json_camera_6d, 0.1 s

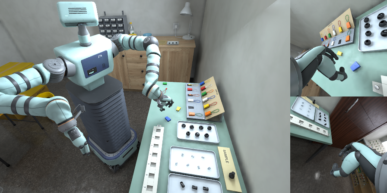R -240 219 597, 6 78 62, 63 45 -63, 16, tips 14 19 91, 14 60 92, 5 36 62. L 127 74 876, 6 78 62, -83 38 -40, 17, tips 14 -18 91, 14 -60 91, 5 -36 62. Base. Camera 688, -6 -78 -62
{"right": {"position": [-0.240, 0.219, 0.597], "rotation": [0.773, -0.431, 0.466, 0.631, 0.449, -0.632], "gripper": 0.016, "thumb": [0.014, 0.019, 0.091], "index": [0.014, 0.060, 0.092], "middle": [0.005, 0.036, 0.062]}, "left": {"position": [0.127, 0.074, 0.876], "rotation": [0.548, 0.491, -0.677, -0.834, 0.383, -0.397], "gripper": 0.017, "thumb": [0.014, -0.018, 0.091], "index": [0.014, -0.060, 0.091], "middle": [0.005, -0.036, 0.062]}, "base": [0.000, 0.000, 0.000]}

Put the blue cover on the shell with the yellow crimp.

{"right": {"position": [-0.239, 0.220, 0.597], "rotation": [0.773, -0.431, 0.466, 0.631, 0.449, -0.632], "gripper": 0.017, "thumb": [0.014, 0.019, 0.091], "index": [0.014, 0.060, 0.092], "middle": [0.005, 0.036, 0.062]}, "left": {"position": [0.129, 0.095, 0.890], "rotation": [0.547, 0.489, -0.679, -0.835, 0.382, -0.397], "gripper": 0.018, "thumb": [0.014, -0.018, 0.092], "index": [0.014, -0.059, 0.091], "middle": [0.005, -0.036, 0.062]}, "base": [0.000, 0.000, 0.000]}
